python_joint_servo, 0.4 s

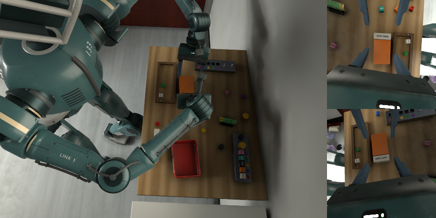R joints 77 -3 -76 69 102 -75 128, 415 185 73, -30 53 -79, 87 49 0, 70. L joints 100 84 -102 123 107 -66 140, 376 271 72, 13 -44 -89, -97 -26 -1, 70. Torso joints 306. Base. Camera 513 -245 841, -19 40 -90, 89 46 2
right.servo_j([1.352, -0.045, -1.328, 1.207, 1.782, -1.307, 2.235])
right.gripper.move(0.070)
left.servo_j([1.752, 1.467, -1.779, 2.145, 1.862, -1.147, 2.441])
left.gripper.move(0.070)
torso.move(0.306)
base.move(0.000, 0.000, 0.000)

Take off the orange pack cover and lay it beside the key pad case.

right.servo_j([1.325, -0.053, -1.320, 1.181, 1.770, -1.251, 2.268])
left.servo_j([1.730, 1.486, -1.782, 2.212, 1.790, -1.046, 2.657])
